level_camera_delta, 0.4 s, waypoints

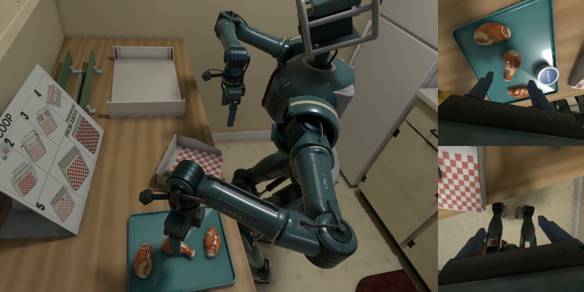R 101 606 822, 1 100 1, -15 -1 99, 110. L -13 653 368, 0 100 -1, 31 1 95, 72. Base. Camera 737, 8 68 73, 99 -12 0

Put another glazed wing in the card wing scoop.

L476540503500490500500 B500500500
